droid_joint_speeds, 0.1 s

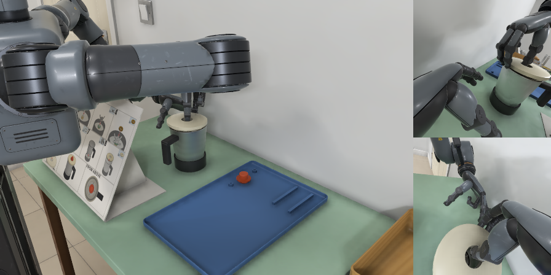R joints 87 31 -90 109 65 -43 46, 444 175 155, -12 -1 -99, 46 89 -6, 37, tips 18 20 124, 26 74 125, 6 74 124, -14 43 57. L joints 52 90 -109 99 23 51 94, 430 281 83, -28 -79 -55, -92 38 -8, 96, tips 17 13 122, 29 -106 123, 6 -107 125, -13 -40 66. Torso joints 678. Base. Camera 140 -845 618, 29 84 -45, 94 -35 -4

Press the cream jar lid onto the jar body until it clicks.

[-0.04, -0.02, -0.03, -0.03, -0.05, 0.02, 0.00, 0.76, 0.000, 0.000, 0.000, 0.000, 0.000, 0.000, 0.000, 0.000, 0.000, 0.000, 0.000, 0.000, 0.00, 0.00, 0.00, 0.00, 0.00, 0.00, 0.00, 0.00, 0.000, 0.000, 0.000, 0.000, 0.000, 0.000, 0.000, 0.000, 0.000, 0.000, 0.000, 0.000, 0.000, 0.000, 0.000, 0.00]
